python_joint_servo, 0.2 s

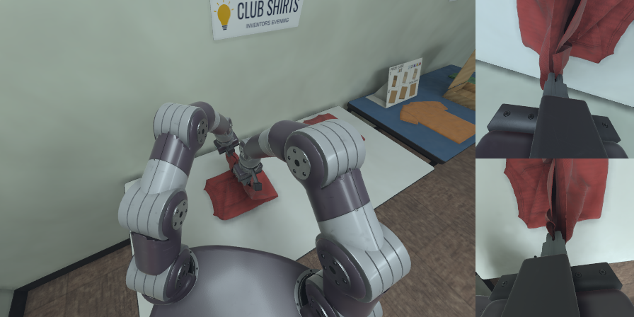R joints -33 19 21 98 0 33 -3, 409 39 233, 11 7 -99, 59 -81 1, 3. L joints -6 27 24 84 1 28 -138, 558 132 223, 29 -4 -96, -56 80 -20, 3. Torso joints 728. Base. Camera 18 12 840, 64 9 -77, 15 -99 0
right.servo_j([-0.580, 0.340, 0.375, 1.715, -0.005, 0.579, -0.046])
right.gripper.move(0.003)
left.servo_j([-0.113, 0.480, 0.415, 1.461, 0.010, 0.488, -2.408])
left.gripper.move(0.003)
torso.move(0.728)
base.move(0.000, 0.000, 0.000)

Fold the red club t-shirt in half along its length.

right.servo_j([-0.627, 0.384, 0.388, 1.696, 0.006, 0.566, -0.006])
left.servo_j([-0.083, 0.491, 0.434, 1.477, 0.012, 0.483, -2.441])
left.gripper.move(0.002)
